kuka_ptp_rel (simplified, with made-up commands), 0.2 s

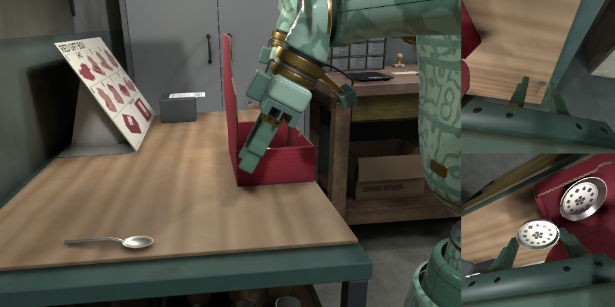R joints 121 42 -105 121 111 -97 118, 493 -175 988, 34 -7 -94, 16 99 -1, 78. L joints 112 51 -99 111 96 -84 83, 576 223 983, 48 -4 -88, 9 100 0, 35. Torso joints 263. Base. Camera 628 738 1163, -5 -95 -32, -100 7 -4

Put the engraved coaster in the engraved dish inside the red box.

R: PTP_REL {A1 0.32, A2 -11.89, A3 -0.66, A4 -7.51, A5 2.08, A6 -0.13, A7 8.43}
R: GRIP(68.5)
L: PTP_REL {A1 -0.02, A2 0.02, A3 0.01, A4 -0.03, A5 -0.01, A6 0.03, A7 -0.06}
